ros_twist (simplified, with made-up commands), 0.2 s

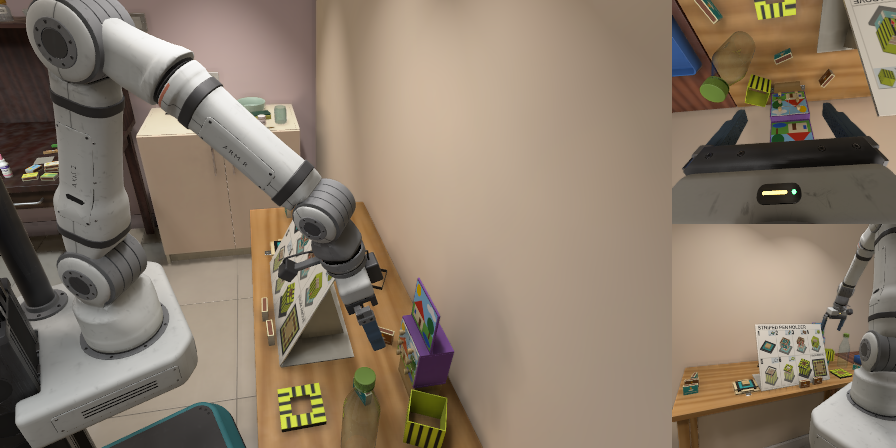R 413 -333 229, 32 -13 -94, 37 93 0, 110. Base. Camera 90 -715 734, 46 70 -55, 84 -54 3

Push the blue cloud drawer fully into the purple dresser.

finished: true
